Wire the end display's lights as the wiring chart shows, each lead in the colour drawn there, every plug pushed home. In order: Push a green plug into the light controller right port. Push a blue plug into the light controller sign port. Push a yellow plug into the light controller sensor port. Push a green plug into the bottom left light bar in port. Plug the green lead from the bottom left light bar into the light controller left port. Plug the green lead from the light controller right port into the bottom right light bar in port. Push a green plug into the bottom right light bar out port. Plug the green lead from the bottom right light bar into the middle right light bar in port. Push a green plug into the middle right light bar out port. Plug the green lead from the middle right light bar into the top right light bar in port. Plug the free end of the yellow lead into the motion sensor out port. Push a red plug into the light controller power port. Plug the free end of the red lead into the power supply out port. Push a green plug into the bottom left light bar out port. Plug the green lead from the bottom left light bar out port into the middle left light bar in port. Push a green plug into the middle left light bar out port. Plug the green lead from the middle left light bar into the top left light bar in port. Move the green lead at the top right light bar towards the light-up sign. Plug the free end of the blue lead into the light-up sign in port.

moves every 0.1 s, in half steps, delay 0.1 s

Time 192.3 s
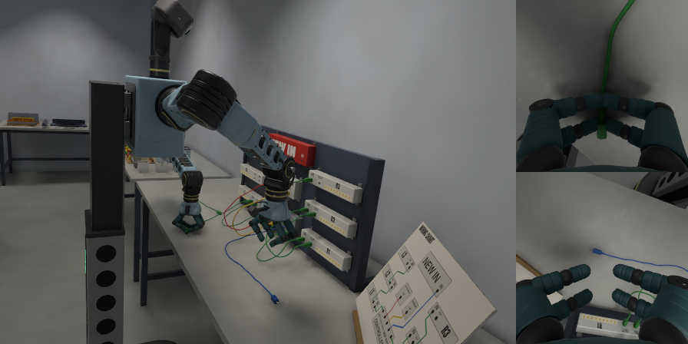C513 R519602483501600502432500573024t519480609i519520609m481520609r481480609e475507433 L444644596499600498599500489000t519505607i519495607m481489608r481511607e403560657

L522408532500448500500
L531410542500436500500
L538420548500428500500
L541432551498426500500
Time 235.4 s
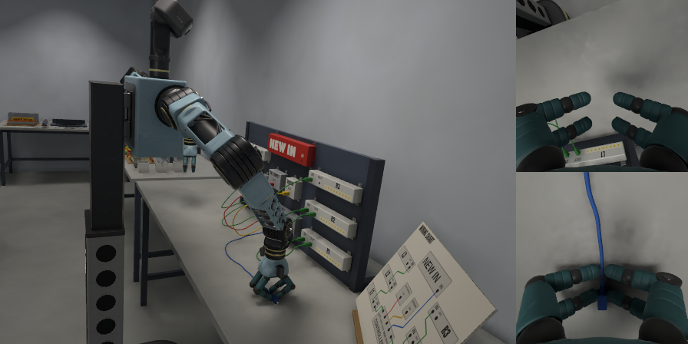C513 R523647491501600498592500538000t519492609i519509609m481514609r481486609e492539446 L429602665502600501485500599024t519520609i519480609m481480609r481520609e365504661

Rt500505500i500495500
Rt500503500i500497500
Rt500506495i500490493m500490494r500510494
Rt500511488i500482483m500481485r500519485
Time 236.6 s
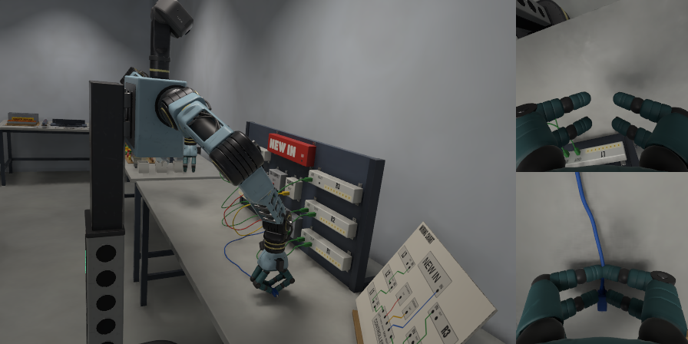C513 R521639493501600498592500539000t519496607i519506608m481511608r481489608e491534443 L430602665502600501485500599024t519520609i519480609m481480609r481520609e365504661

R435402580500468500500
R425412592498460500500
R419424597498456500500
R415434599500452500500
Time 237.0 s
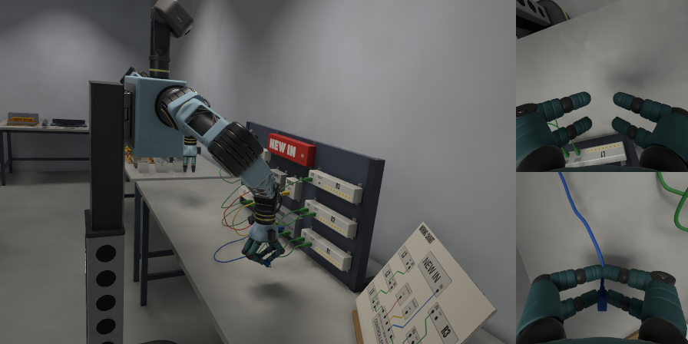C513 R509621509502600497582500557000t519496607i519506608m481511608r481489608e492533444 L429602665502600501485500599024t519520609i519480609m481480609r481520609e365504661

R416440601500448500500
R416446601500446500500
R418450601500446500500e544562575
R424452602500444500500
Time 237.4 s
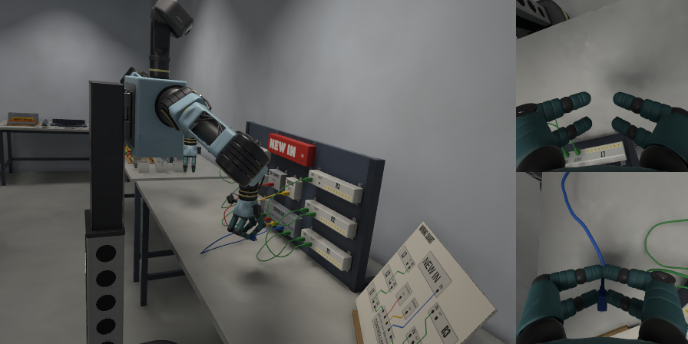C513 R497613524503600498564500577000t519496607i519506608m481511608r481489608e497542452 L430602665502600501485500599024t519520609i519480609m481480609r481520609e365504661

R436448603500444500500
R454440602500442500500
R482430597500442500500
R515420587500442500500
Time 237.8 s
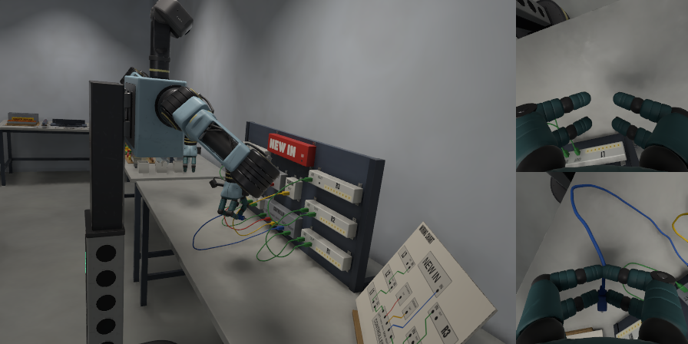C513 R488604541504600498536500593000t519496607i519506608m481511608r481489608e505550471 L430602665502600501485500599024t519520609i519480609m481480609r481520609e365504661

R547414571500444500500
R571410556500444500500
R588410544500446500500
R597410536502448500500
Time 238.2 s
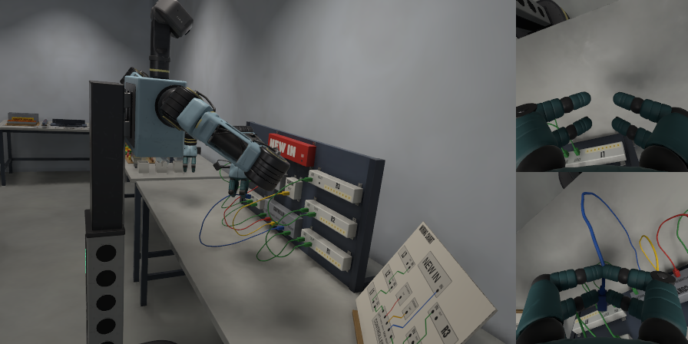C513 R496590554504600499503501600000t519496607i519506608m481511608r481489608e512545481 L429602665502600501485500599024t519520609i519480609m481480609r481520609e365504661

R605412531502450498500e530432518
R608412529502450498500e528424519
R611414531502454498500e525428523
R609418535502460498500
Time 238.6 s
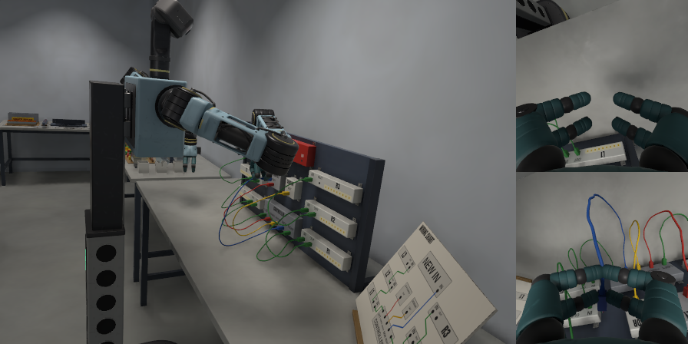C513 R513575560504600501474500596000t519496607i519506608m481511608r481489608e517534485 L429602665502600501485500599024t519520609i519480609m481480609r481520609e365504661

R593432537502468498500
R569450536500480498500e513454539
R540470527500490498500e510460529
R520486514e504478520
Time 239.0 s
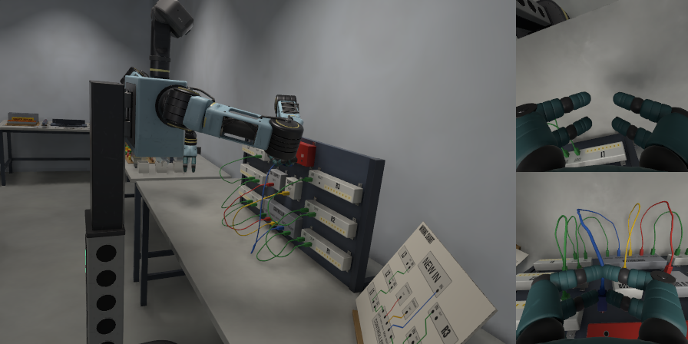C513 R528564566504600502457500590000t519496607i519506608m481511608r481489608e519526491 L430602665502600501485500599024t519520609i519480609m481480609r481520609e365504661

Re501494508
hold
hold
hold
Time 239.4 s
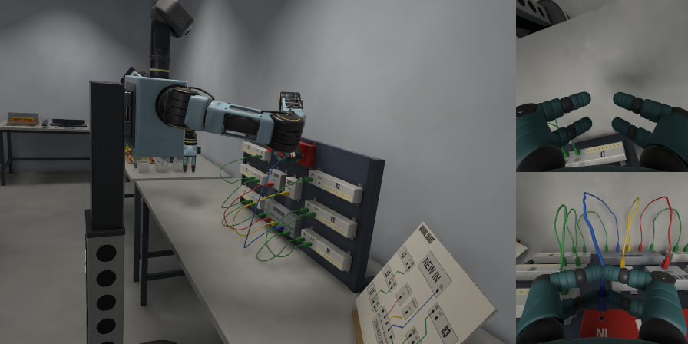C513 R530563567505600502457500590000t519496607i519506608m481511608r481489608e520525492 L429602665502600501485500599024t519520609i519480609m481480609r481520609e365504661

R498500498
hold
hold
R498500496
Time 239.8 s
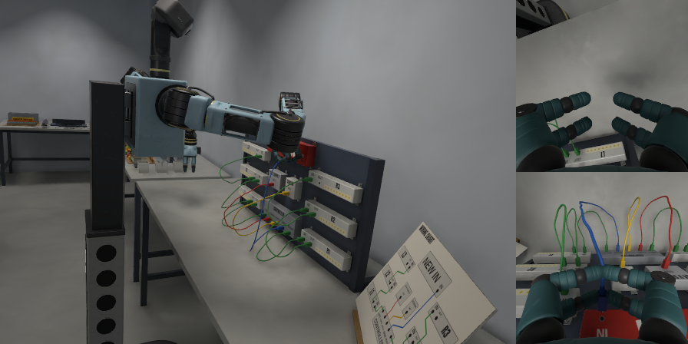C513 R530563567505600502457500590000t519496607i519506608m481511608r481489608e520525492 L429602665502600501485500599024t519520609i519480609m481480609r481520609e365504661

hold
hold
hold
R506498497500498502500
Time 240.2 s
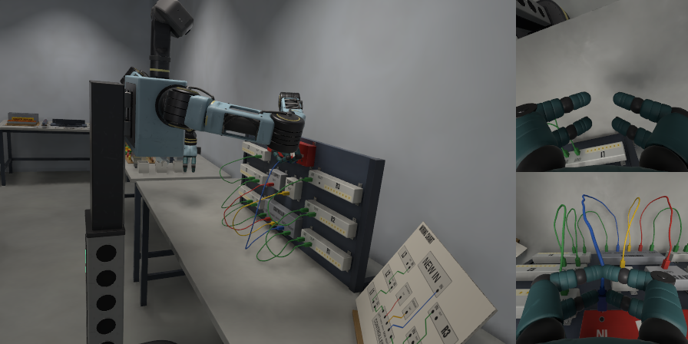C513 R530563567505600502457500590000t519496607i519506608m481511608r481489608e520525492 L429602665502600501485500599024t519520609i519480609m481480609r481520609e365504661

R512496501500496502500
R516496502500496502500
R515496504
R515498504
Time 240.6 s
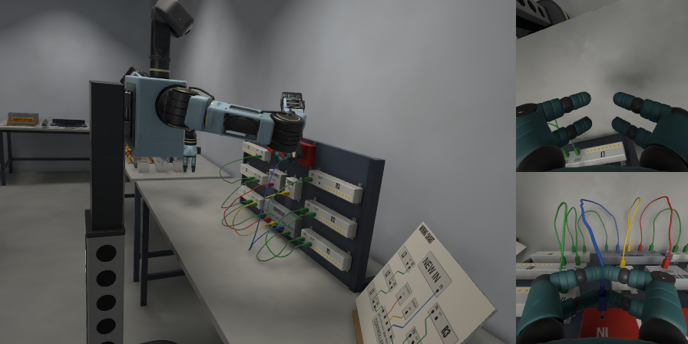C513 R532563568503600502455500589000t519496607i519506608m481511608r481489608e520525493 L429602665502600501485500599024t519520609i519480609m481480609r481520609e365504661

R513498504
R513500504
R513500504
R515500504
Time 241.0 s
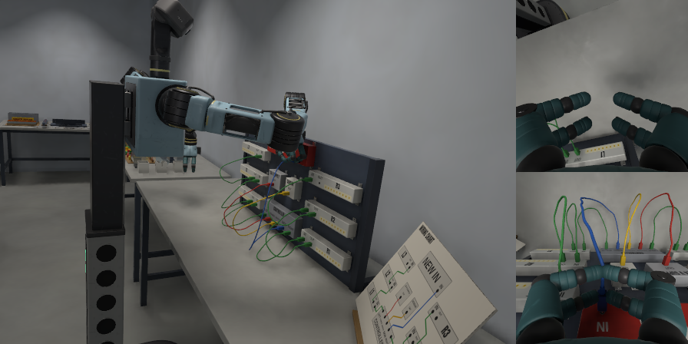C513 R534563569503600502455500589000t519496607i519506608m481511607r481489608e520525494 L429602665502600501485500599024t519520609i519480609m481480609r481520609e365504661

R515500504
R519500506
R519502508
R519502506
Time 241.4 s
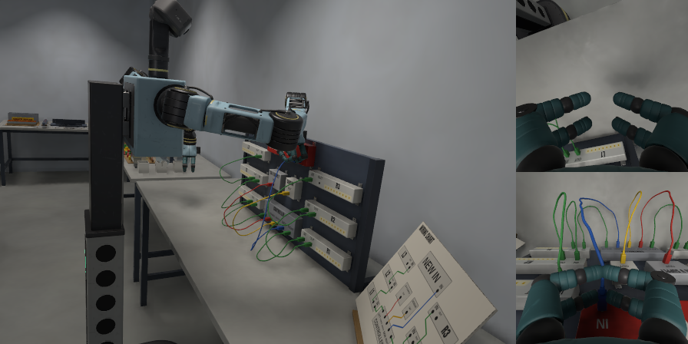C513 R536562570504600502455500589000t519496607i519506608m481511608r481489608e520525496 L429602665502600501485500599024t519520609i519480609m481480609r481520609e365504661

R512502503
R506500499
R502500498
R500500498
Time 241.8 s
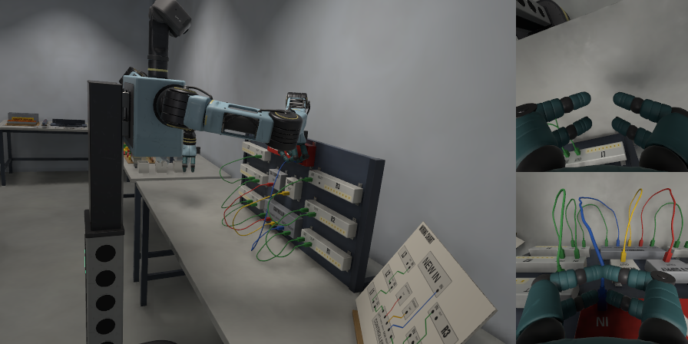C513 R536563570504600502455500589000t519496607i519506608m481511607r481489608e520525495 L429602665502600501485500599024t519520609i519480609m481480609r481520609e365504661

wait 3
R502500498t500513488i500480479r500520480
Rt500507492i500487486m500485487r500515486
Rt500495498i500501496m500497496r500503496
Rt500486501i500513501m500508501r500492501
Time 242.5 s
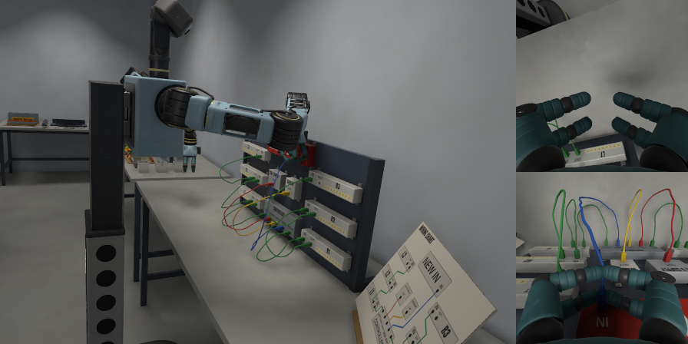C513 R536563570504600502455500589000t519495607i519506608m481511608r481489608e520525495 L429602665502600501485500599024t519520609i519480609m481480609r481520609e365504661

Rt500484502i500516502m500509501r500491501
Rt500486503i500516503m500510502r500490502
Rt500494501i500508501m500505501r500495501
Rt500499501i500502501m500502501
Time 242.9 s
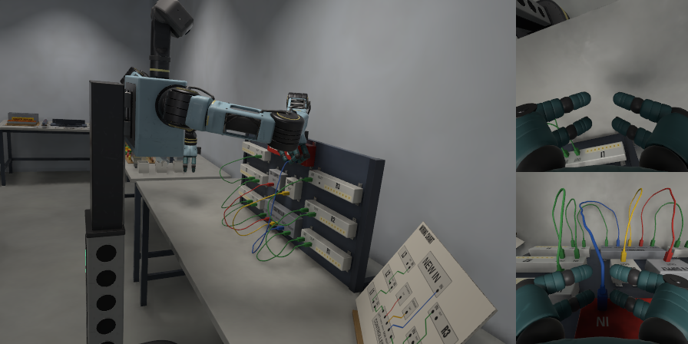C513 R537563570504600502455500589025t519479609i519520609m481520609r481480609e520525495 L430602665502600501485500599024t519520609i519480609m481480609r481520609e365504661

R495496495t500502500i500499500
R491484491m500499500r500501500
R482472486
R460462467500498500500e500476470
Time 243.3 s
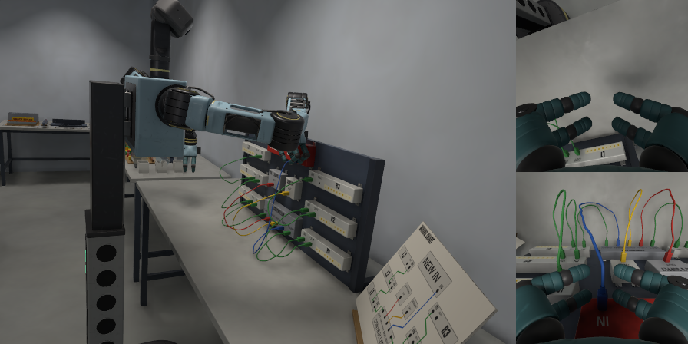C513 R536561569504600502455500589025t519480609i519521609m481521609r481480609e520524495 L429602665502600501485500599024t519520609i519480609m481480609r481520609e365504661

R437462443500496500500e497470446
R418486421498492502500e492480420 Le500504500
R406516409498490502500e485500413
R404546407499488504500e478514406
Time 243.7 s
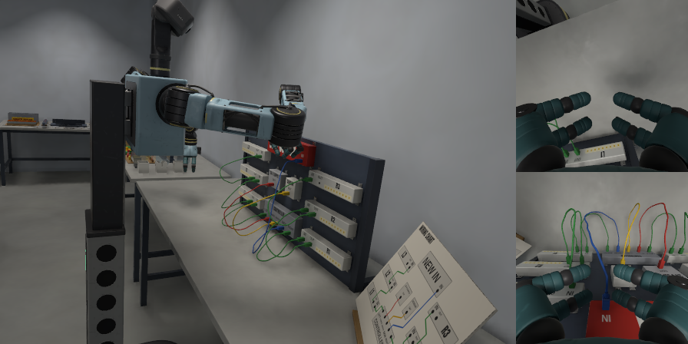C513 R525557561504600502452500588024t519480609i519520609m481520609r481480609e519521483 L429602665502600500485500599024t519520609i519480609m481480609r481520609e365504661

R402562411499488504500e473520411
R401572417499488504500e468526421
R402578423497488504500e467530431
R405590433498488502500e466532440
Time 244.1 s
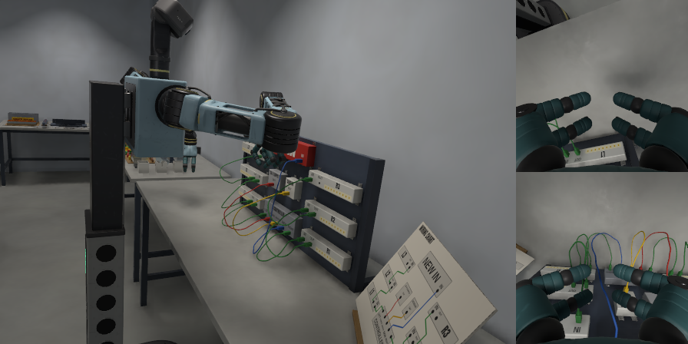C513 R509567547503600502446500584024t519480609i519520609m481520609r481480609e514525469 L429602665502600501485500599024t519520609i519480609m481480609r481520609e365504661

R417602446498488502500e470536453
R442616467498488502500e476546473
R470622486499490504500e483552490
R496610500
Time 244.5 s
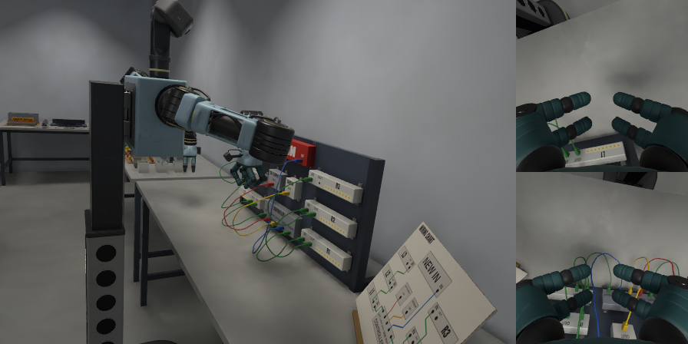C513 R497585539502600501441500581024t519480609i519520609m481520609r481480609e509532463 L429602665502600501485500599024t519520609i519480609m481480609r481520609e365504661

R509586509
R511552509
hold
hold
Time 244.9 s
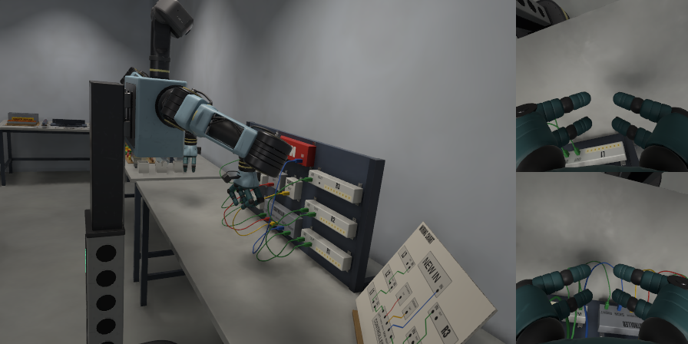C513 R498599540501600501439500580024t519480609i519520609m481520609r481480609e509537464 L430602665502600501485500599024t519520609i519480609m481480609r481520609e365504661

hold
hold
hold
hold
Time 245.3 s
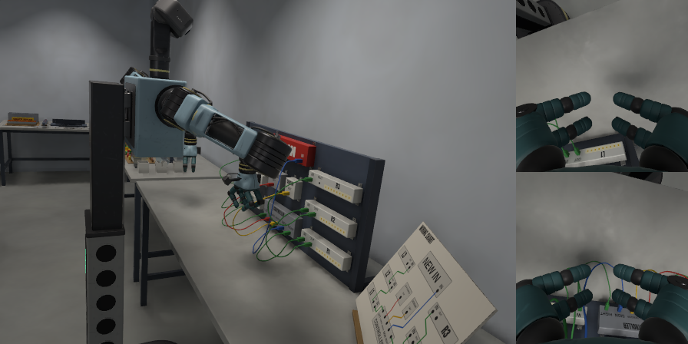C513 R498599540501600501439500580024t519480609i519520609m481520609r481480609e509537464 L429602665502600501485500599024t519520609i519480609m481480609r481520609e365504661

hold
R500498498
hold
hold
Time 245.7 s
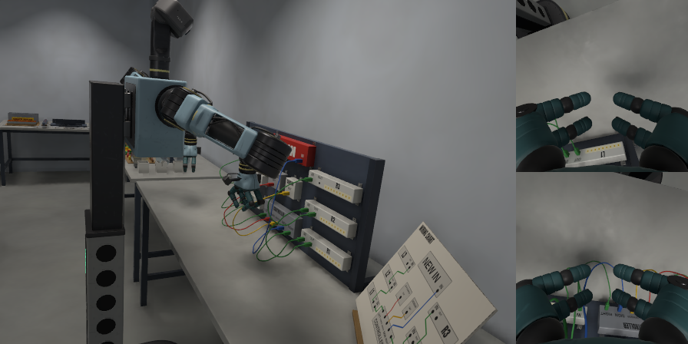C513 R498599540501600501439500580024t519480609i519520609m481520609r481480609e509537464 L429602665502600501485500599024t519520609i519480609m481480609r481520609e365504661

hold
hold
hold
hold
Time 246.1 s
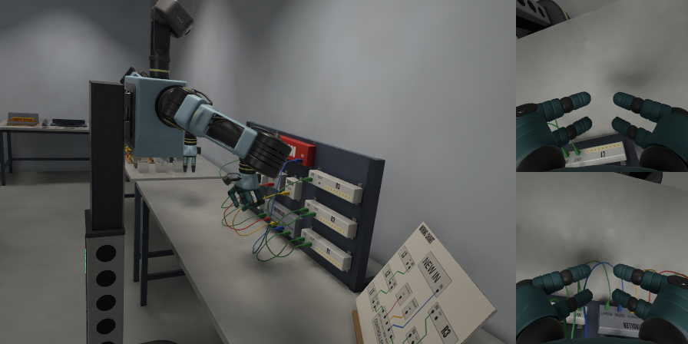C513 R498599540501600501439500580024t519480609i519520609m481520609r481480609e509537464 L429602665502600501485500599024t519520609i519480609m481480609r481520609e365504661

done
